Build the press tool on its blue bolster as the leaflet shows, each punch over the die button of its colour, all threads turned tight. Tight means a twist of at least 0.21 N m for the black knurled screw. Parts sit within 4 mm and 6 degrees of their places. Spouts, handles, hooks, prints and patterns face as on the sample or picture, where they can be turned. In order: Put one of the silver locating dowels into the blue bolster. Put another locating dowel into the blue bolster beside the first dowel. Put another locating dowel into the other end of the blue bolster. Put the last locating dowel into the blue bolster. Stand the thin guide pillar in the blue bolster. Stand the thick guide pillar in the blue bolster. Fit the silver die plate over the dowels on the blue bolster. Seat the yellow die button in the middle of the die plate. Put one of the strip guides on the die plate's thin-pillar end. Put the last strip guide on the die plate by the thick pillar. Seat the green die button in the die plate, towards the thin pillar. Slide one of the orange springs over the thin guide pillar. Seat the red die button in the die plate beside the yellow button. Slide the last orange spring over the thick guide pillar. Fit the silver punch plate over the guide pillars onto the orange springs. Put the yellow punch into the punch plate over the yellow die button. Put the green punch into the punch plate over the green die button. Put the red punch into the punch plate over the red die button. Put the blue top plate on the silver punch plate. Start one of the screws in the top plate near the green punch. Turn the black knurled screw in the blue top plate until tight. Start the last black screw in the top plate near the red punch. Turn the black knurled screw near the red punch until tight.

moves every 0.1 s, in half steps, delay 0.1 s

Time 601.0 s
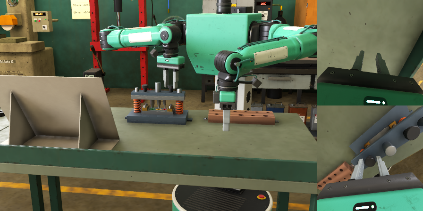C516 R512583615501600501415500552034e443535676 L555598526500600500483500401032e639530566

R500498503499396502500
R500498503499396502500
R500498503498394499500
R500498503498394499500
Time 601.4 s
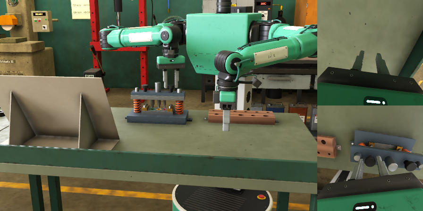C516 R512583615500600501403500474034e443535676 L555598526500600500483500401032e639530566

R499498502500396500500
R500498503500396500500
R500498503500394500500
R500498503500394500500
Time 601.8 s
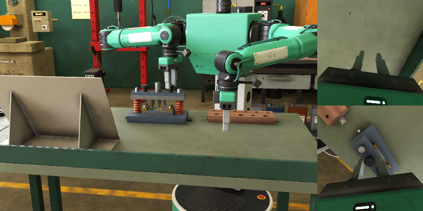C516 R512583615501600501452501413034e443535676 L555598526500600500483500401032e639530566

R500500503498396499500e499500502
R500500503498396499500
R500498503500394500500
R500498503500394500500
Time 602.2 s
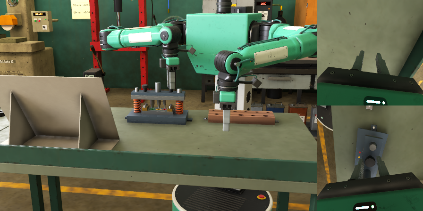C516 R512583615501600501530500404034e443535676 L555598526500600500483500401032e639530566

R499498502498396499500
R499498502498396499500
R500498503499394502500
R500498503499394502500
